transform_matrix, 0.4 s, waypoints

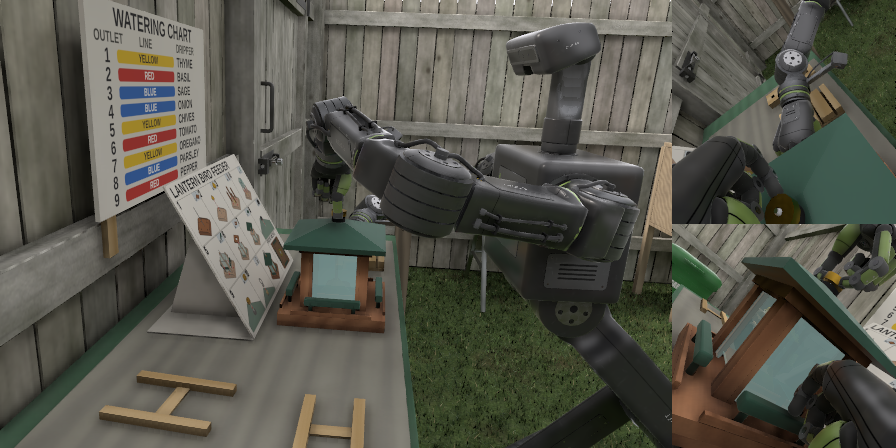R 409 -111 868, 23 53 -81, 33 74 58, 24, tips 16 20 107, 16 75 108, 6 43 74, -10 41 66, -21 39 60. L 420 -7 1021, 0 -2 -100, -1 100 -2, 14, tips 16 -27 107, 17 -67 108, 6 -45 63, -10 -43 56, -22 -41 51. Base. Camera 415 971 1271, 1 -97 -26, -100 -2 4
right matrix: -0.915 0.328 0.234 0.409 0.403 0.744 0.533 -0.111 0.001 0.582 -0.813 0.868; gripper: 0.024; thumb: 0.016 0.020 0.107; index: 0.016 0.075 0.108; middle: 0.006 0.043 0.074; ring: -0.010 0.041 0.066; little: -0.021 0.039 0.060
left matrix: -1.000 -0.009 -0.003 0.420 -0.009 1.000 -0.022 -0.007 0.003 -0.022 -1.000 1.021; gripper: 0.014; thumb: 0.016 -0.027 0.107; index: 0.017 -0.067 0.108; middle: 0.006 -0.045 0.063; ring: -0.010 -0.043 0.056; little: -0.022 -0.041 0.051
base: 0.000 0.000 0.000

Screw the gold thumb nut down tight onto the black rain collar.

right matrix: -0.917 0.331 0.223 0.407 0.399 0.756 0.519 -0.112 0.003 0.565 -0.825 0.858; gripper: 0.010; index: 0.017 0.065 0.107; little: -0.021 0.040 0.060
left matrix: -0.702 0.712 -0.020 0.420 0.712 0.702 -0.019 -0.007 0.001 -0.028 -1.000 1.018; gripper: 0.000; thumb: 0.016 -0.030 0.105; index: 0.019 -0.058 0.105; little: -0.021 -0.041 0.051
